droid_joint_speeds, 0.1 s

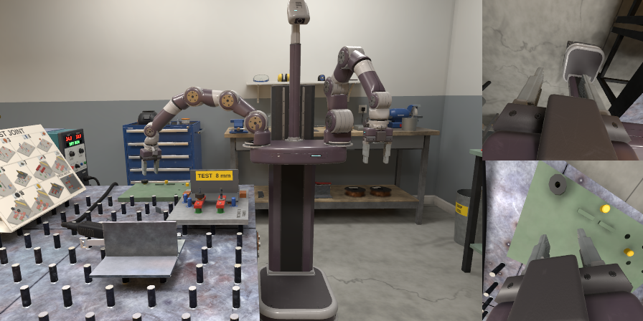R joints 96 51 20 61 -14 39 55, -32 -731 108, -17 -15 -97, -64 77 -1, 52. L joints 16 -15 47 106 0 43 -18, 328 261 232, -1 0 -100, -3 -100 1, 65. Torso joints 687. Base. Camera 1570 -211 481, -98 -3 -19, -3 100 -2

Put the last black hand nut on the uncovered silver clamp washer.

[0.25, 0.82, -0.46, -0.84, 0.10, 0.36, -0.42, 0.45, 0.00, 0.00, 0.00, 0.00, 0.00, 0.00, -0.01, 0.31, 0.000, 0.000, 0.000, 0.00]
